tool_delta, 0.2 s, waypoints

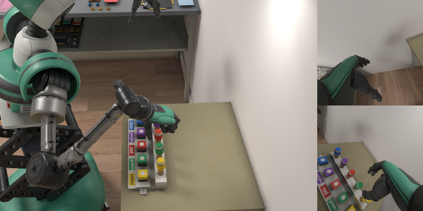R 11 796 750, 2 100 2, 87 -2 50, 55, tips 14 11 124, 24 81 126, 7 82 125, -10 40 66, -21 39 60. L -51 673 1258, 0 100 0, -91 0 -42, 96, tips 15 12 123, 21 -106 124, 4 -106 125, -13 -107 122, -28 -104 102. Base. Camera 960, 1 67 74, 100 -1 0

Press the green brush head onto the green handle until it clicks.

done
